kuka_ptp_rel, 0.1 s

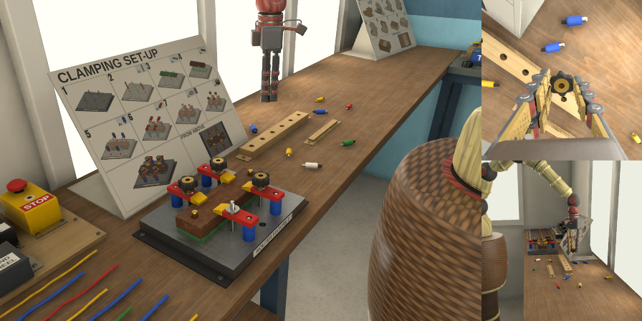R joints 16 23 30 81 0 44 -63, 631 -175 112, 2 -1 -100, 74 -67 2, 31. Torso joints 263. Base. Camera 7 630 460, 59 -65 -49, -75 -67 -1

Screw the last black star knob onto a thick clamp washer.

PTP_REL {A1 -1.67, A2 -2.78, A3 0.78, A4 2.80, A5 0.04, A6 -0.99, A7 -5.36}
GRIP(21.3)
